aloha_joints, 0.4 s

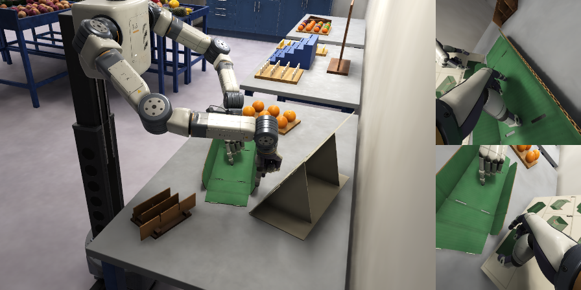R joints 57 28 -47 48 76 -80 -73, 645 -272 937, -4 -20 -98, 17 96 -20, 46, tips 13 5 122, 15 88 123, 6 44 74, -10 41 66, -21 39 60. L joints 61 23 -96 83 70 -31 -29, 515 -35 864, 22 0 -98, -5 100 -1, 70, tips 13 12 122, 15 -102 125, 6 -44 74, -10 -40 66, -22 -39 60. Torso joints 828. Base. Camera 700 -1262 1624, -17 85 -50, 97 22 4
[1.062, 0.396, -1.682, 1.453, 1.223, -0.545, -0.503, 0.73, 0.013, 0.012, 0.122, 0.015, -0.102, 0.125, 0.006, -0.044, 0.074, -0.010, -0.040, 0.066, -0.022, -0.039, 0.060, 0.991, 0.491, -0.816, 0.836, 1.331, -1.397, -1.275, 0.47, 0.013, 0.005, 0.122, 0.015, 0.088, 0.123, 0.006, 0.044, 0.074, -0.010, 0.041, 0.066, -0.021, 0.039, 0.060, 0.828, 0.000, 0.000, 0.000]

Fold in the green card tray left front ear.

[1.049, 0.386, -1.689, 1.421, 1.224, -0.542, -0.506, 0.58, 0.019, 0.008, 0.123, 0.016, -0.092, 0.127, 0.006, -0.044, 0.074, -0.011, -0.039, 0.067, -0.021, -0.038, 0.060, 1.047, 0.385, -0.827, 0.534, 1.331, -1.372, -1.544, 0.47, 0.013, 0.006, 0.122, 0.015, 0.087, 0.123, 0.006, 0.044, 0.074, -0.010, 0.041, 0.066, -0.021, 0.039, 0.060, 0.827, 0.000, 0.000, 0.000]
